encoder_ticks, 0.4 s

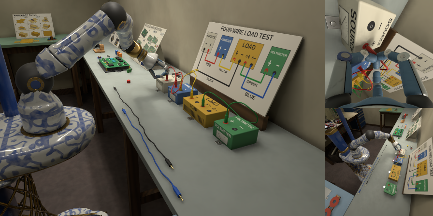R joints -3 54 52 94 -108 69 114, 655 257 104, 78 -20 -59, 58 -13 81, 4, tips 0 -14 128, 7 -2 136, -8 -3 136. Torso joints 513. Base. Camera 137 -855 474, 36 83 -43, 92 -40 0
2011,2659,2638,3112,818,2828,3343,4,0,-14,128,7,-2,136,-8,-3,136,513,0,0,2048

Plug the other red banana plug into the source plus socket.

2058,2715,2719,2973,1036,2806,3090,18,0,-9,125,-19,-10,111,19,-11,111,512,0,0,2048
